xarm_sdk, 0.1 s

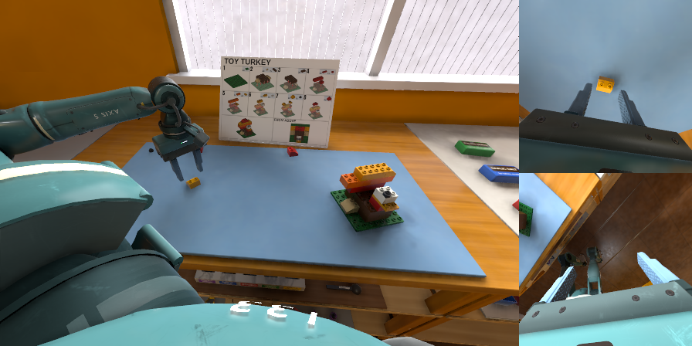R 359 -319 300, 0 0 -100, 0 -100 0, 110. L 302 456 61, 0 0 -100, -98 18 0, 48. Base. Head 38 41. Camera 96 52 416, 59 46 -66, 61 -79 0
right.set_servo_cartesian([358.9, -319.2, 300.3, -180.0, 0.0, 0.0])
right.set_gripper_position(850)
left.set_servo_cartesian([302.4, 456.4, 61.4, 179.9, 0.2, -100.5])
left.set_gripper_position(372)
base.move(0.0, 0.0, 0.0)
head.move(37.8, 41.2)

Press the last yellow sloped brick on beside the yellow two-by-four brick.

left.set_servo_cartesian([302.8, 456.6, 57.9, 179.8, 0.2, -100.7])
base.move(0.1, -0.3, 0.0)
